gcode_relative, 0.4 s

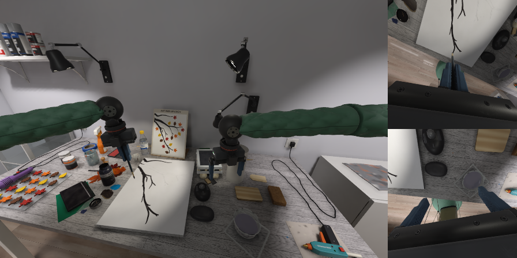R 550 -220 1041, 0 0 -100, 0 -100 0, 110. L 658 173 1095, -2 -9 -100, -4 -99 9, 7. Base. Head -10 24. Camera 153 -17 1434, 90 -16 -41, -18 -98 0

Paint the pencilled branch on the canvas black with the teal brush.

T1 G91 G1 X0.1 Y0.1 Z0.0
T2 G91 G1 X0.0 Y23.2 Z4.6 A4.0 B-1.0 C1.9 S0.0
